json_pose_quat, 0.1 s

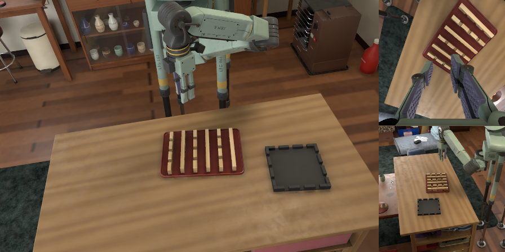R 558 75 233, 0 0 -100, 70 72 0, 32. Base. Camera 1330 286 906, -67 -18 -72, -17 98 -8
{"arm": {"position": [0.558, 0.075, 0.233], "rotation": [0.002, 0.375, 0.927, -0.001], "gripper": 0.032}, "base": [0.000, 0.000, 0.000]}

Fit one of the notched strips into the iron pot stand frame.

{"arm": {"position": [0.558, 0.075, 0.234], "rotation": [0.002, 0.374, 0.928, -0.001], "gripper": 0.028}}
